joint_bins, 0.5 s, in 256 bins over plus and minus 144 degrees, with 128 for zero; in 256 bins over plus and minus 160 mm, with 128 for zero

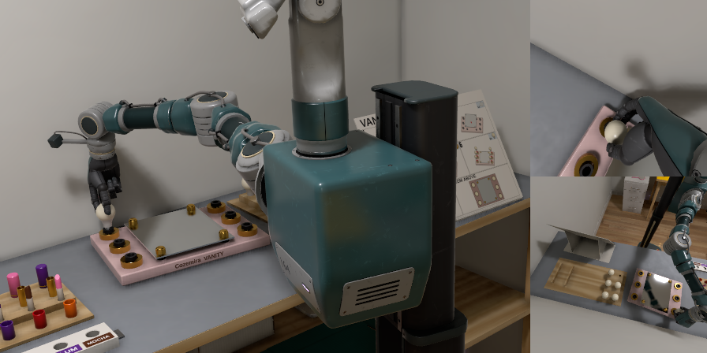R joints 60 95 -68 49 89 -77 40, 284 -759 94, -5 44 -90, 9 -89 -44, 36, tips 15 20 124, 24 71 125, 6 71 125, -10 43 56, -22 42 51. Torso joints 630. Base. Camera 415 821 677, -30 -90 -32, -94 34 -7

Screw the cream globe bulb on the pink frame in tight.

126 128 130 130 125 118 181 55 128 129 127 128 128 128 128 128 128 128 128 128 128 128 128 128 128 128 128
